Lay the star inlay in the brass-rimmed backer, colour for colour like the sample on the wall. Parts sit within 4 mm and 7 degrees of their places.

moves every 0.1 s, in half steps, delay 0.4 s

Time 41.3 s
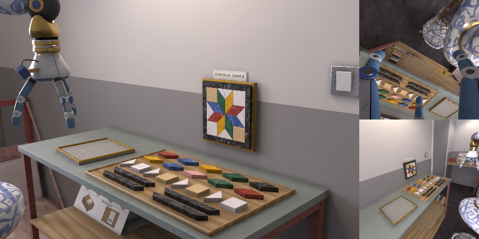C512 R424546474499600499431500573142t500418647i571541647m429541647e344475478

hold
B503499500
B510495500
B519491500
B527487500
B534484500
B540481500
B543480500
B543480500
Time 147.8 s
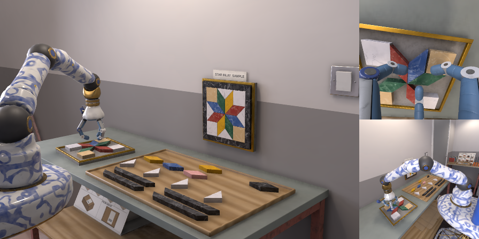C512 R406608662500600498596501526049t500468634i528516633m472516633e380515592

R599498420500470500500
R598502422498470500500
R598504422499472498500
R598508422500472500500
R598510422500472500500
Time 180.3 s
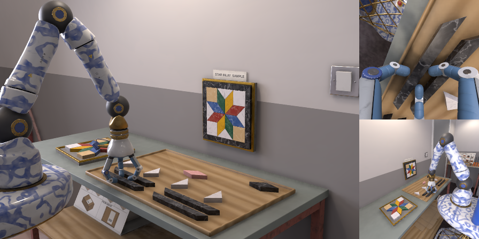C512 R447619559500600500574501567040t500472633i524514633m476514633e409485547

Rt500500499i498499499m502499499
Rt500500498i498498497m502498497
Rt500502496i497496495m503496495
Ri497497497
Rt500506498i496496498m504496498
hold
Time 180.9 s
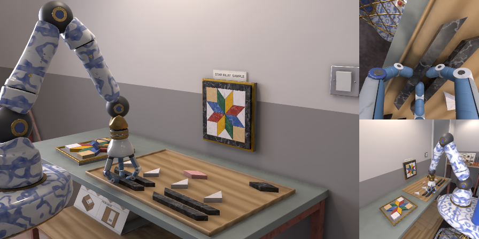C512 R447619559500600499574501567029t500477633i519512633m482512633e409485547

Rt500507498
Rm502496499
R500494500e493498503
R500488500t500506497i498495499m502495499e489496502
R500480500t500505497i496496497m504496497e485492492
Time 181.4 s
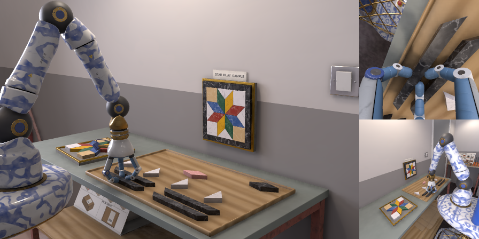C512 R447619559500600499574501567025t500477632i516511631m484511631e409485547

R500472500e479488485
R500456500e468482478
R500446500
R500464500
R500488500
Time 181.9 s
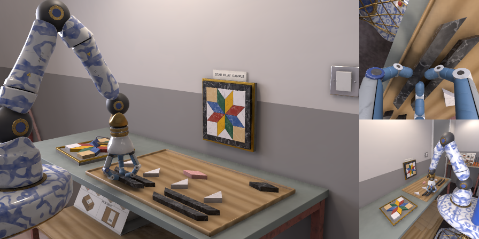C512 R448615559500600499574501567024t500478633i515511631m485511631e406484546

hold
hold
R486496525500490500500
R471492555502478500500
R457492580502470499500
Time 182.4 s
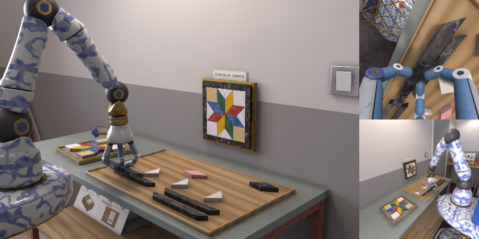C512 R448607559500600499574501567023t500478633i515511631m485511631e401481542

R450494593502464499500
R448494601502462499500
R447494603502462499500
R445496602504462499500
R445498602504462501500
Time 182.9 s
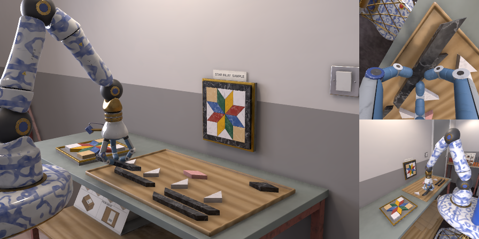C512 R439606575501600500558499581023t500478633i515511631m485511631e397481545

R447498603504462501500
R447500603504462499500
R446500600504462499500
R448500601504460501500
R447502603504460501500e490530551
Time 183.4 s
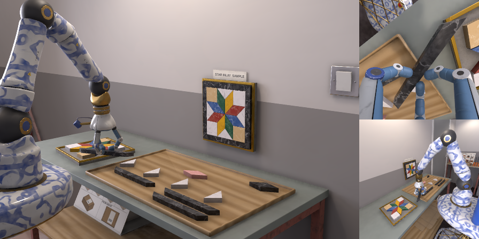C512 R425606603501600502526497597023t500478633i515511631m485511631e393484555

R447502603504462501500e490534553
R447504603506462501500e494538554
R448504601506462501500
R450504601504462501500
R449506603504462501500
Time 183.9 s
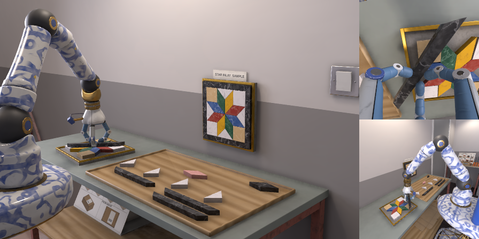C512 R410606631500600505489495599023t500478633i515511631m485511631e391492569

R449508603506462501500
R450508599506462501500
R459508581504470501500
R471510561504478501500
R486506534502488500500
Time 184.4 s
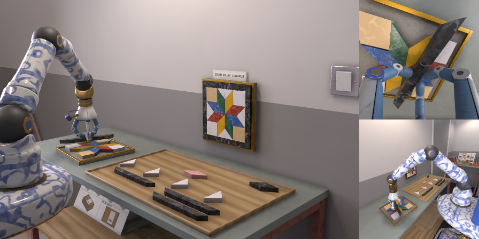C512 R395608660496600507454492588023t500478633i515511631m485511631e389506585

R496500509502496500500
hold
hold
hold
hold
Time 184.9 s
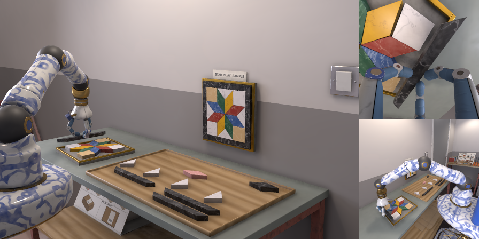C512 R388610673494600507439491579023t500478633i515511631m486511631e388518593

R502510499
R502520499498500500500
R502520500
R500514500
R504508493
R507504489
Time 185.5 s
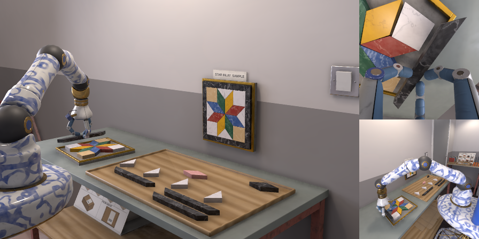C512 R388612673494600508439490579023t500478633i515511631m486511631e388519593

R504500491
R501500496
R499504498498500501500
R500504500
R503502503500500500500
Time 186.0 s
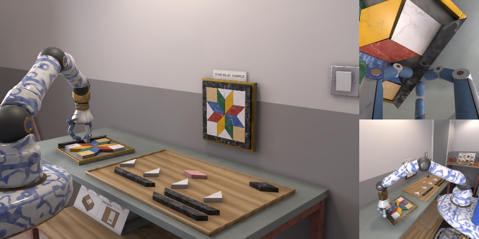C512 R389615672494600507439491579023t500478633i514511631m486511631e389519593

R505502505502500499500
hold
R498500500500500498500
hold
hold
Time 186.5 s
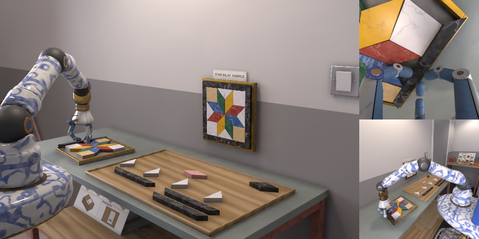C512 R390616672494600507439491579023t500478633i514511631m486511631e389520594

hold
R500498502
R497500503t500504498i499497499m502497499
R498500501t500501499i499499499m501499499
Rt500499500i501501500m499501500
Rt500499500m498501500
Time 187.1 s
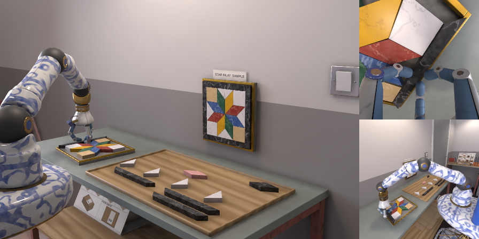C512 R389616672495600507439491579023t500478633i514511631m486511631e388520594

Rt500498499i503502500m497502500
Rt500498499i503502500m497502500
Rt500497499i503502500m497502500
Rt500498500
Rt500500501i503501501m497501501
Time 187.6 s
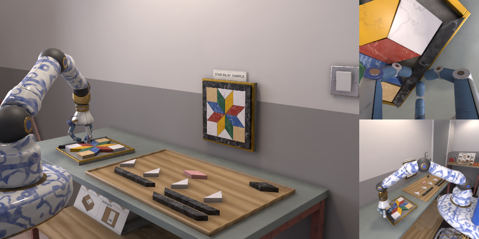C512 R389616673495600507439491579026t500475633i515512630m485511631e388521594

Rm497500501
Rt500501500i502500501
R500494498i502500501m498500501
R503484497
R503470497i502500501
R503462495500502500500t500498500i503501501m497501501
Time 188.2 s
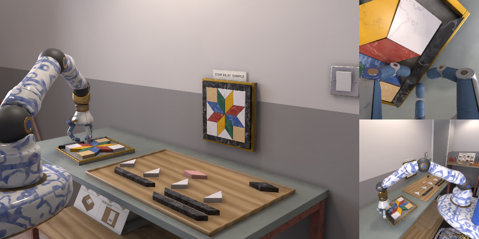C512 R389616673495600507439491579034t500473633i520514631m480513631e388521594

R517470473500508500500
R536484445498514500500t500499500
R554490420498520500500i501500500m499500500
R562492403498524500500
R566494394498528500500
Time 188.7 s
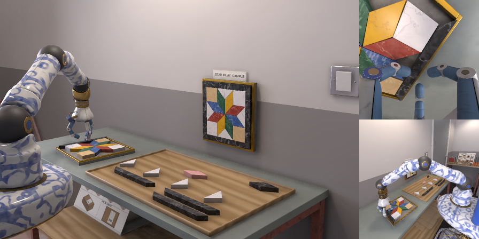C512 R390610671495600507440491580038t500473632i523514632m478514633e389515591

R569496391496528499500
R568498393496528499500e511454445
R568498395496528501500e510460447
R568498393496526501500
R570498393496526499500
